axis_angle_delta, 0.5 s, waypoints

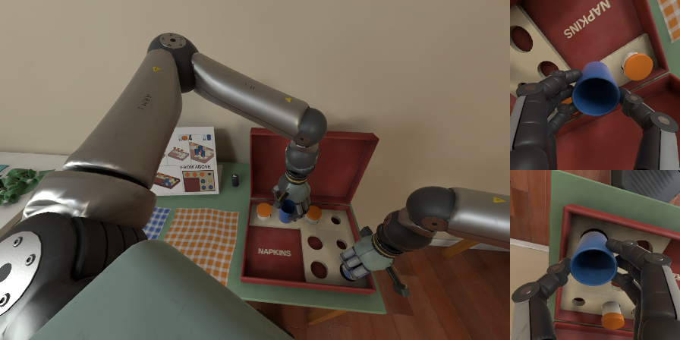R 430 -126 102, 1 1 -100, -71 71 0, 52, tips 0 -37 145, 23 22 146, 0 32 146, -23 23 146. L 461 121 168, -1 1 -100, 18 98 0, 52, tips 0 36 145, 23 -25 146, 0 -33 146, -23 -22 146. Base. Head 32 46. Camera 124 42 682, 59 37 -72, 52 -85 0

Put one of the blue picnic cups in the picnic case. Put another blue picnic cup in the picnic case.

right position: 0.1 0.1 -1.7; gripper: 3.7; thumb: 0.0 1.4 -0.2; index: 0.0 -0.6 -0.1; middle: 0.0 -0.5 -0.1; ring: 0.0 -0.9 -0.3
left position: 0.0 0.0 0.0; gripper: 3.7; thumb: 0.0 -1.3 -0.3; index: 0.0 0.8 -0.2; middle: 0.0 0.5 -0.1; ring: 0.0 0.8 -0.2
base: 0.0 0.0 0.0
head: -0.2 0.0
